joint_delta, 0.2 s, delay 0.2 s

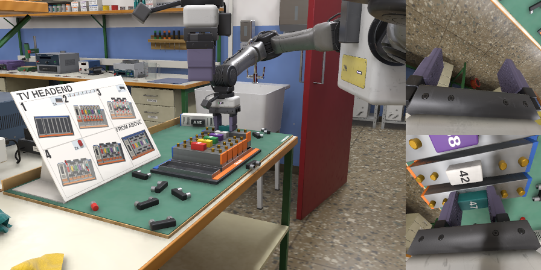R joints 80 57 -101 119 79 -76 -3, 420 -263 100, -5 2 -100, 91 -41 -6, 43. L joints 117 69 -103 109 103 -98 40, 454 391 352, 0 0 -100, 0 -100 0, 94. Torso joints 408. Base. Camera 409 1081 417, 6 -97 -25, -100 -7 -1

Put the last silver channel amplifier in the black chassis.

R489500493510457510522490 L500499500499500500500500 B500500500
